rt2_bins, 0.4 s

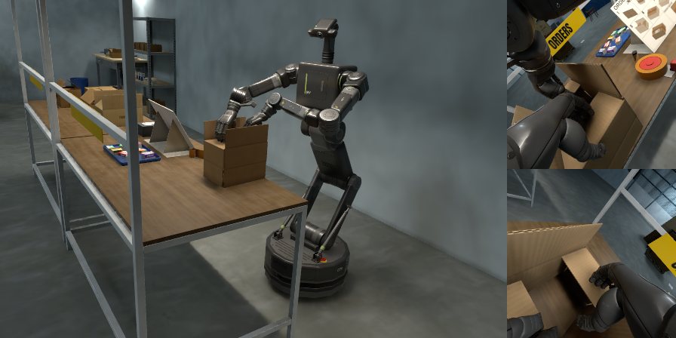R 583 -91 983, 0 0 -100, 94 34 0, 65, tips 15 7 125, 21 87 126, 4 87 125, -12 88 122, -28 90 109. L 441 -76 973, 5 -3 -100, -86 50 -5, 58, tips 16 -10 125, 21 -82 126, 4 -85 125, -13 -81 121, -27 -83 109. Base. Camera 1774 1423 1491, -63 -70 -32, -75 66 5

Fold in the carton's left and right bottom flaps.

0 136 113 185 133 121 158 82 128 128 128 128 128 128 128 128 128 128 128 128 128 128 128 125 125 162 128 128 130 0 128 158 113 128 97 113 128 97 113 128 99 117 127 104 112 128 128 128
